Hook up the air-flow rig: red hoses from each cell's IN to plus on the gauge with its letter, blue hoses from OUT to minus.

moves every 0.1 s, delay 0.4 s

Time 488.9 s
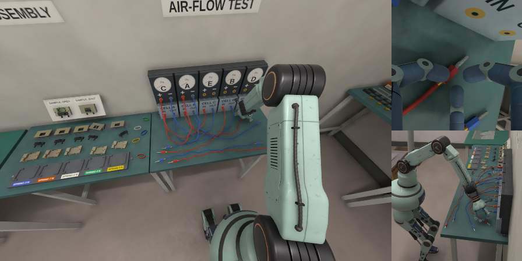C554 R586665412530578555595470491020t500481632i515509632m485509631e558548324 E490554

Rt500505501i496498500m503497501
R501504500500500500500
Rm504497500
Rt500505500i496497500m504497500
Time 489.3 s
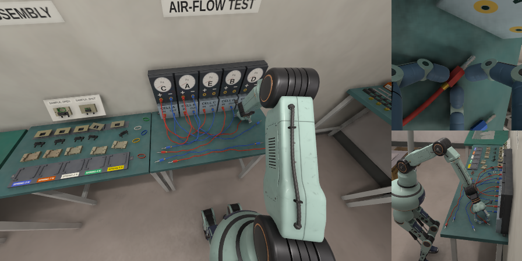C554 R586668413530579554595470490022t500482632i517510632m484510632e558551326 E490554

R501504501t500499500i496497500m500499500
Ri496497500
Ri495498500m499499499
Rt500502499i498500499m502498499
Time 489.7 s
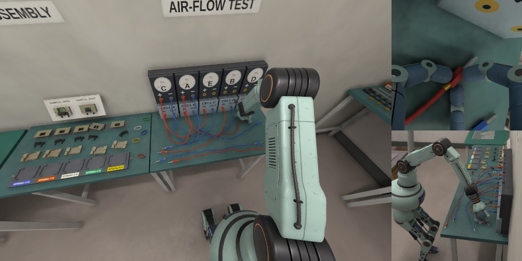C554 R586668412530579553595471490015t500485633i514508633m486509633e558551326 E490554

Rt500505498i496499497m505496497
hold
Ri496498497
Ri497498499
